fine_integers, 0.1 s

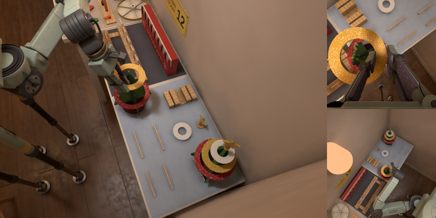R 568 -143 225, 32 -25 -91, -57 -82 2, 22. Base. Camera 533 -574 859, 19 41 -89, 94 -34 4
56802,-14321,22512,28062,-8776,5836,2181,0,0,0

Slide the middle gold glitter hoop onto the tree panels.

56787,-14298,18809,28016,-8832,5840,0,2,-8,0
